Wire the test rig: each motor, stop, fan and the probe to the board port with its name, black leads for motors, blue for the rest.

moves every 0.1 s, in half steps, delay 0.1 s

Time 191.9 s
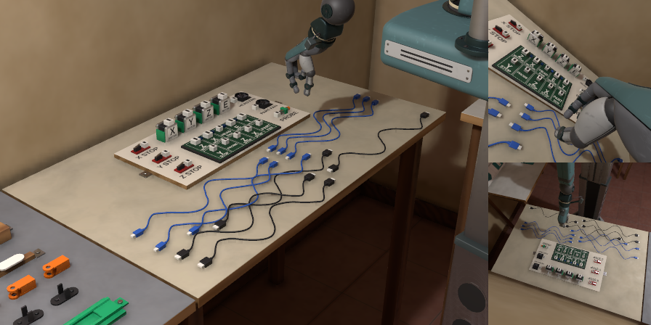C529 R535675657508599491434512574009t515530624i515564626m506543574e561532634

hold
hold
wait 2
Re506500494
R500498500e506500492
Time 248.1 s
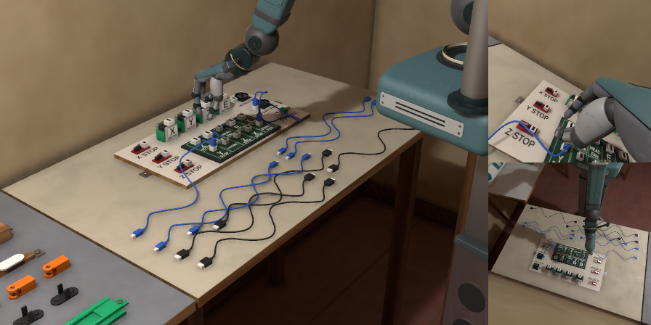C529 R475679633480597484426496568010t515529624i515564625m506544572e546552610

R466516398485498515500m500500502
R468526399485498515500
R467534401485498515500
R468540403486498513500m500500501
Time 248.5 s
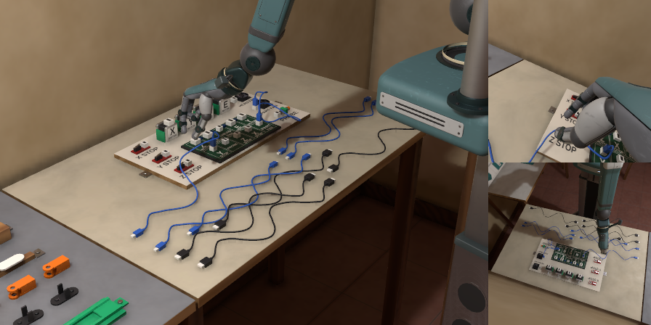C529 R468683613470592475426495567010t515529624i515564625m506543574e541555601

R469546404484498512500
R468548406484498512500
R470548407483498511500
R469548409483498511500
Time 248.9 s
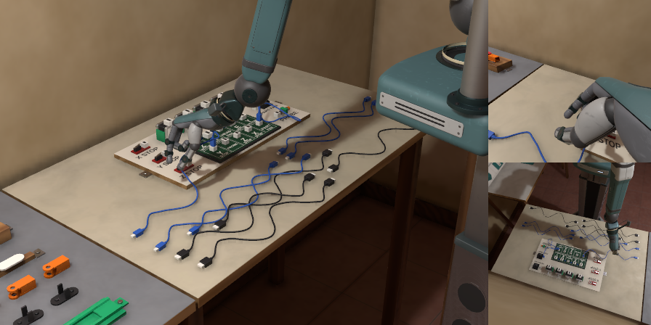C529 R461692594463586465426496567009t515529624i515564625m506543574e533565592

R471552410483498511500
R471556414484498509500
R477552429486498509500
R483544448490498506500
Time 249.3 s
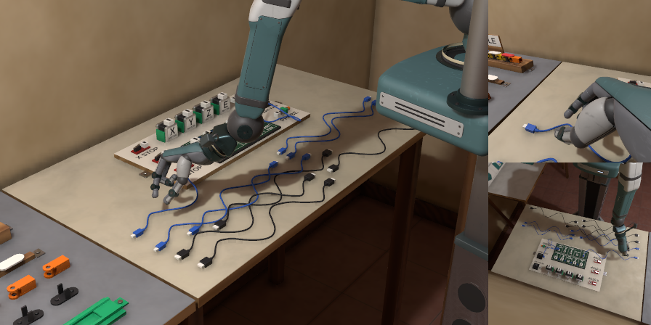C529 R455702576458579454425498566009t515529624i515564625m506543574e528578583

R491526470494500503500
hold
hold
hold
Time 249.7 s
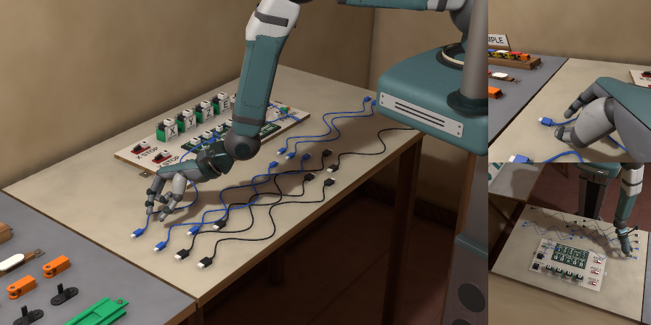C529 R453707570457576451425500566009t515529624i515564625m506543574e526585579

hold
R493502496500498500500
R484504492503498499500
R473506488503496499500
R469510486504496497500
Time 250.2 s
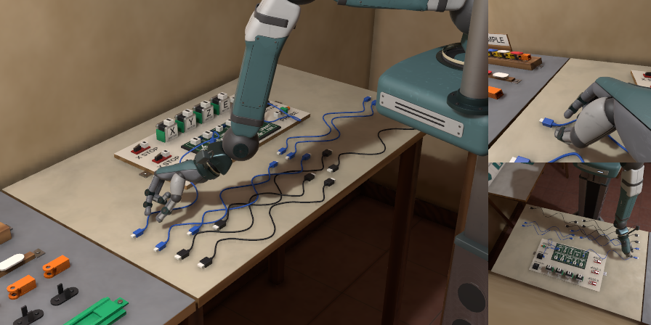C529 R452707570457576451424499565009t515529624i515564625m506543574e526586579

R474516484501496498500
R482520486501496498500
R487524486
R489522487500498500500
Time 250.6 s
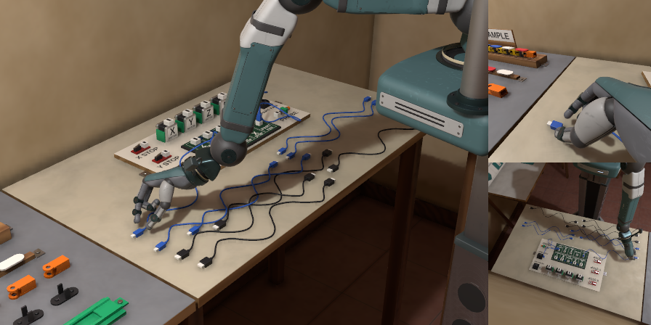C529 R447710566460577451422500563009t515529624i515564625m506543574e525590577

R495516493
R497508496
R500506500
hold
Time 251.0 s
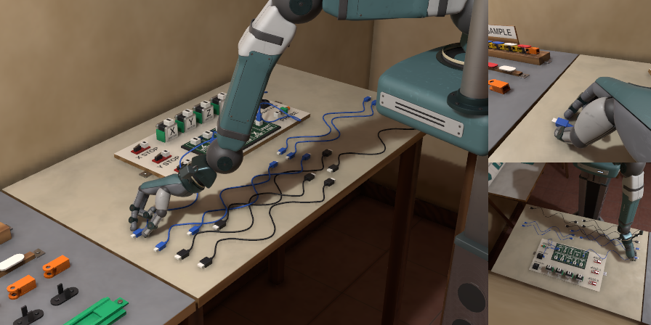C529 R445713565460577450422500562009t516530624i515564625m506543574e525594576

hold
R502506501t499504500i500495500
hold
Ri501495500
Rt499505500i501494500
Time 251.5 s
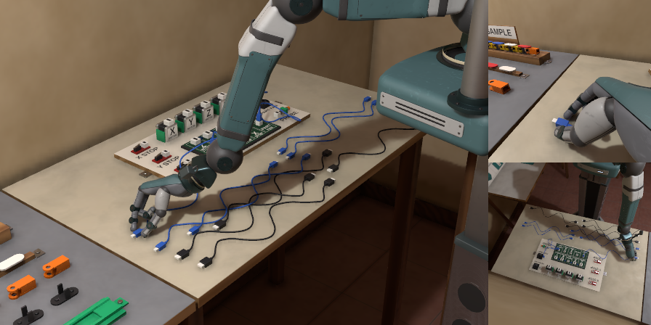C529 R445713565460577450422499562006t516531624i515562626m506543574e525594576

Ri501494500
Rt498505500i500494500
Rt499503499i501496499
Rt499507497i501492497m500500498
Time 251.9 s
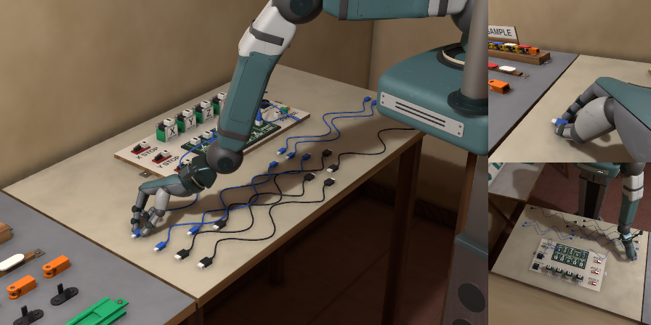C529 R445713565460577450422499562002t517533625i516558627m506543574e525594576

Rt500512496i502488495m500500497
Rt500513496
Ri502488496m500500497
Rm500500497
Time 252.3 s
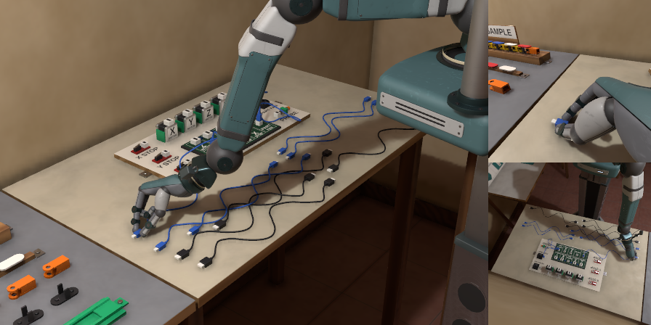C529 R445713565460577450422499562001t517534624i516556626m506544572e525594576

R500502500m500500497
R500496500
R500486500m500500497
R501472503t500511497i501490496m500500497
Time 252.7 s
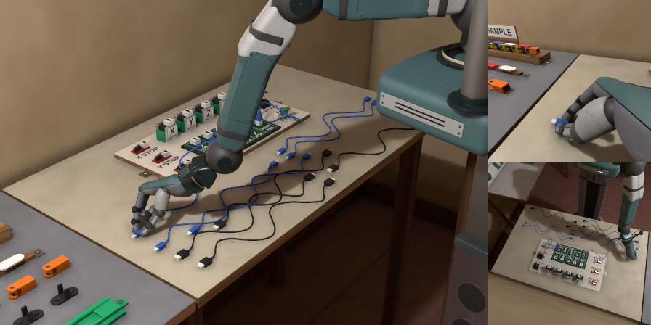C529 R445713564460577450421500562001t516534624i516557626m506544569e525594576

R501470503t500507498i501493498m500500497
R502482501t500506498i501494498m500500497
Rm500501499
hold
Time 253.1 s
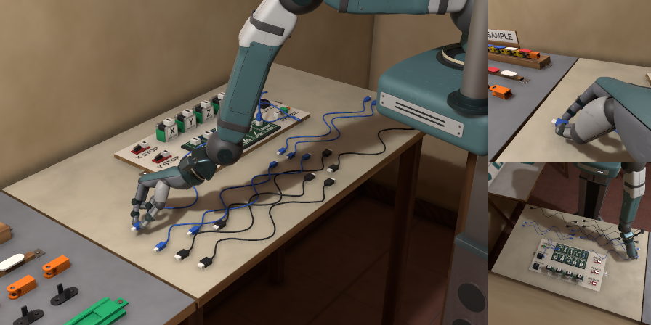C529 R445708565460577450422500562001t516534624i516557626m506544565e525589576

Rm500500501
R501486507
R500464518500504500500
R502440535499506502500
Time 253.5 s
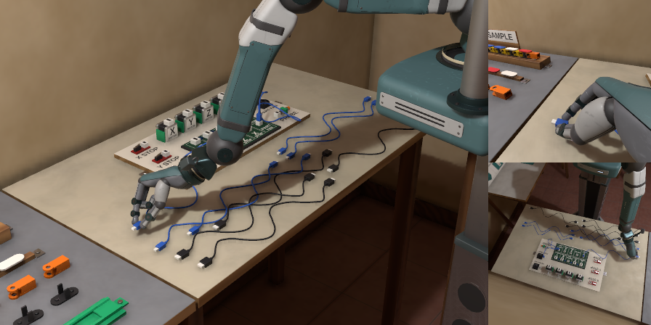C529 R445708565460577450422500562002t516534624i516557626m506544566e525588576

R503422549499510502500
R505422568499512502500
R504440586498516504500t501508498
R506464599496520503500t501506499
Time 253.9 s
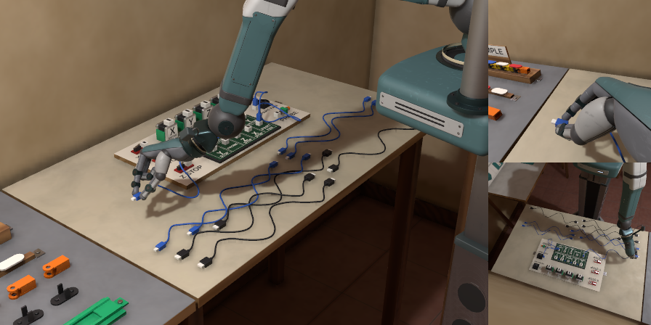C529 R446694575456576453426499567002t516534624i516557626m506544566e528576581

R506484608496522503500
R506494612498522504500
R506496612498522504500t500507498
R508496613498522504500
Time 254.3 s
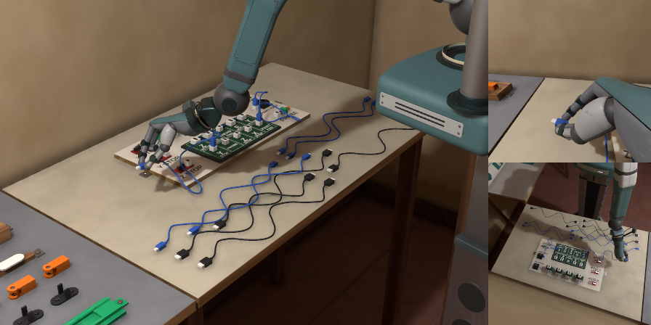C529 R446689596448574458436499577002t516534625i516557626m506544566e530572592

R508498613498522504500
R507500615498520504500
R508498613498520504500
R507498615500520504500
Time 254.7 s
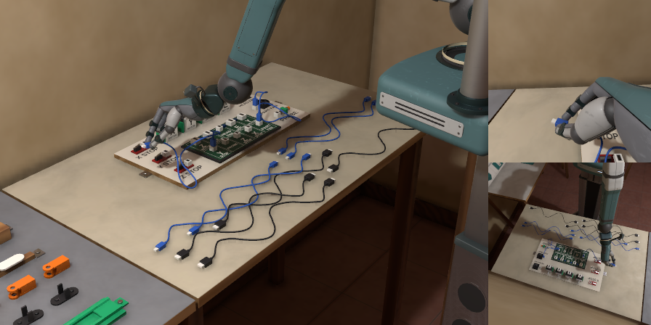C529 R447688618441572465448499586001t516534625i516557626m506544566e532573602

R508498613500520504500
R508498613498520504500
R510498614498520504500
R508502613500520504500t501507498
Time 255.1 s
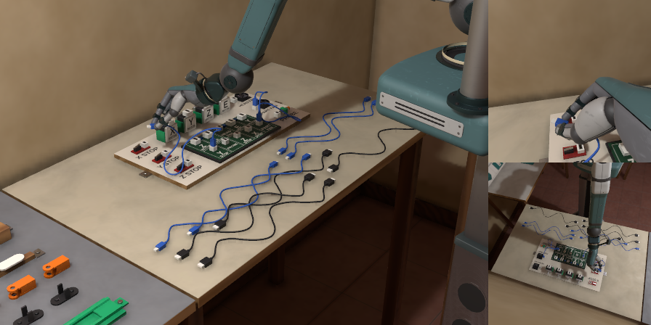C529 R448688641434570473461499592001t516534625i516557626m506544566e535576612

R508508613500518504500
R507520594500516504500
R506532565
R503536533499506502500t500508497i501492497
